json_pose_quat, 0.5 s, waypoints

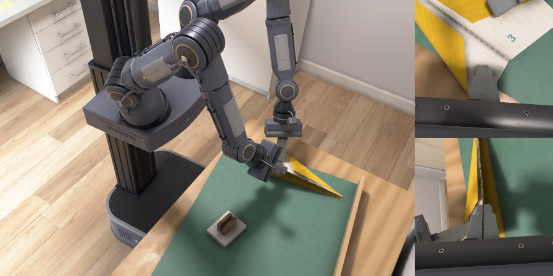R 523 -100 69, 45 54 -71, -4 -78 -62, 0. L 492 -21 30, 22 -39 -90, -87 -49 0, 0. Base. Camera 687 -889 1039, -32 60 -74, 87 49 1
{"right": {"position": [0.523, -0.100, 0.069], "rotation": [0.314, -0.920, 0.096, -0.212], "gripper": 0.000}, "left": {"position": [0.492, -0.021, 0.030], "rotation": [0.114, 0.841, -0.489, 0.199], "gripper": 0.000}, "base": [0.000, 0.000, 0.000]}

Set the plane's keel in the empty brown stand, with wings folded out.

{"right": {"position": [0.525, -0.100, 0.105], "rotation": [0.327, -0.914, 0.103, -0.216]}, "left": {"position": [0.450, -0.020, 0.081], "rotation": [0.120, 0.869, -0.402, 0.263], "gripper": 0.038}}
